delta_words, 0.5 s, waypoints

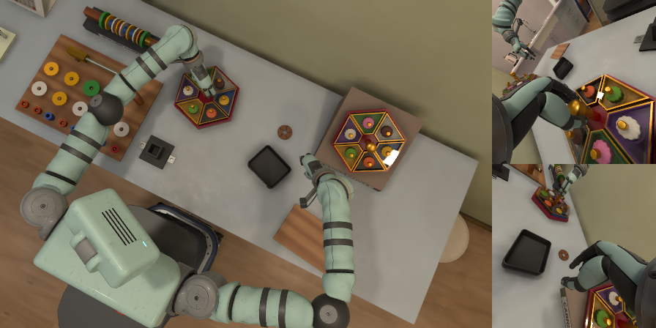R 202 1127 166, -1 100 0, -31 0 95, 10, tips 12 23 104, 13 56 105, 5 36 62. L -109 1179 432, 1 100 0, -62 0 78, 30, tips 11 -18 105, 17 -61 106, 2 -60 105. Base. Camera 1279, 2 99 16, 100 -2 0

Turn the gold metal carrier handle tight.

R right 0 open 1t500500500i500500500m500500500 L right 0 tipaway 0 open 7t501503500i500497500m501496500 B500500500
